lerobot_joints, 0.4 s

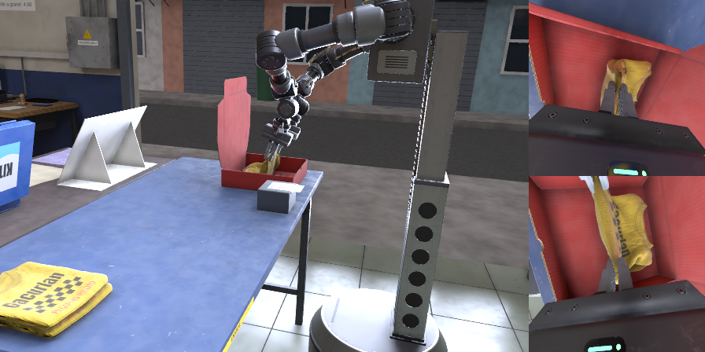R joints 65 26 -108 98 -29 -30 -133, 495 -65 920, 29 41 -87, 94 3 33, 7. L joints 78 4 -124 93 -56 -34 91, 489 69 918, 33 1 -94, 94 4 33, 8. Torso joints 937. Base. Camera 11 1652 1331, 28 -92 -28, -95 -31 4
{"right_j1.pos": 65.4, "right_j2.pos": 26.0, "right_j3.pos": -108.5, "right_j4.pos": 97.8, "right_j5.pos": -29.4, "right_j6.pos": -29.5, "right_j7.pos": -132.8, "right_grip.pos": 6, "left_j1.pos": 77.5, "left_j2.pos": 3.7, "left_j3.pos": -123.9, "left_j4.pos": 93.1, "left_j5.pos": -56.4, "left_j6.pos": -33.6, "left_j7.pos": 91.3, "left_grip.pos": 7, "t1.pos": 936.9, "forward.pos": 0.0, "left.pos": 0.0, "turn_left.pos": 0.0}

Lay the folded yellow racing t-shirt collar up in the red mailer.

{"right_j1.pos": 60.2, "right_j2.pos": 23.0, "right_j3.pos": -110.0, "right_j4.pos": 92.8, "right_j5.pos": -33.5, "right_j6.pos": -24.5, "right_j7.pos": -128.7, "right_grip.pos": 6, "left_j1.pos": 69.9, "left_j2.pos": 3.6, "left_j3.pos": -123.9, "left_j4.pos": 87.8, "left_j5.pos": -53.5, "left_j6.pos": -26.8, "left_j7.pos": 86.3, "left_grip.pos": 6, "t1.pos": 937.2, "forward.pos": 0.0, "left.pos": 0.0, "turn_left.pos": 0.0}
